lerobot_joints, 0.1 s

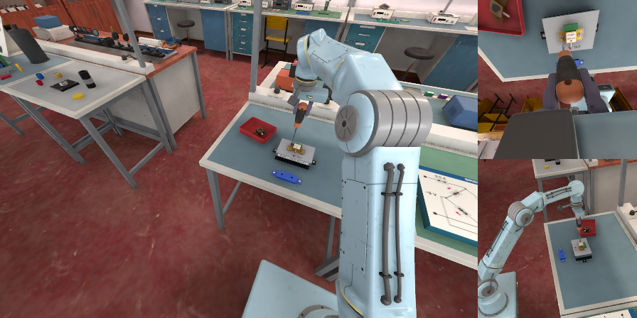R joints -25 38 2 59 -32 100 -10, 606 267 229, 0 0 -100, 10 -100 0, 30. Torso joints 413. Camera 12 218 599, 60 28 -75, 42 -91 0
{"j1.pos": -25.0, "j2.pos": 38.1, "j3.pos": 2.1, "j4.pos": 58.5, "j5.pos": -32.3, "j6.pos": 100.1, "j7.pos": -9.7, "grip.pos": 42, "t1.pos": 413.2}

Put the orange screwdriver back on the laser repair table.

{"j1.pos": -24.6, "j2.pos": 35.3, "j3.pos": 2.2, "j4.pos": 61.6, "j5.pos": -31.4, "j6.pos": 95.9, "j7.pos": -9.0, "grip.pos": 30, "t1.pos": 413.3}
